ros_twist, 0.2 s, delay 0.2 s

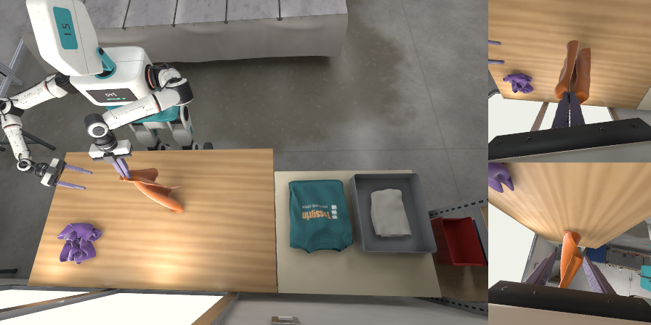R 484 -189 204, 17 92 -36, -99 16 -6, 69. L 531 136 406, 34 -5 -94, -17 98 -12, 4. Base. Camera 844 684 1316, -36 -8 -93, 0 100 -8

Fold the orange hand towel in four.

right_twist: {linear: {x: 0.006, y: -0.004, z: -0.009}, angular: {x: 0.05, y: -0.03, z: 0.00}}
right_gripper: {position: 0.069}
left_twist: {linear: {x: -0.034, y: -0.107, z: -0.032}, angular: {x: -0.03, y: 0.02, z: -0.01}}
left_gripper: {position: 0.000}
cmd_vel: {linear: {x: 0.000, y: 0.000}, angular: {z: 0.00}}
